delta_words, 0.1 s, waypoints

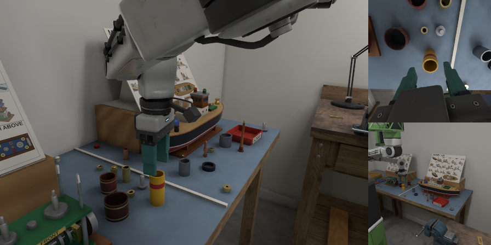R -55 269 498, 0 100 0, 33 0 95, 56. Base. Camera 376, 1 32 95, 100 -3 0

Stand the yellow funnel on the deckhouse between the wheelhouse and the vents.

R right 1 down 19 away 1 tipleft 1 B500500500
